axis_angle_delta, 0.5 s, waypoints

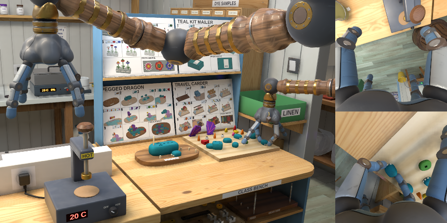R 424 -672 896, 0 0 -100, 90 -44 0, 41, tips 0 -30 179, 145 0 158, 0 30 179, -144 0 159. L 675 449 1257, 0 0 -100, 0 -100 0, 195, tips 0 110 179, 110 0 179, 0 -110 179, -110 0 179. Base. Camera -66 1056 1490, 51 -82 -26, -84 -54 4

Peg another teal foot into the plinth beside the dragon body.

right position: 0.6 0.7 2.9; rotation: 0.12 0.14 -0.98 0.8; gripper: 3.7; thumb: 0.0 0.1 -0.1; index: -0.8 0.0 0.7; middle: 0.0 -0.3 -0.1; ring: 0.7 0.0 0.5
left position: 0.0 0.0 0.0
base: 0.0 0.0 0.0
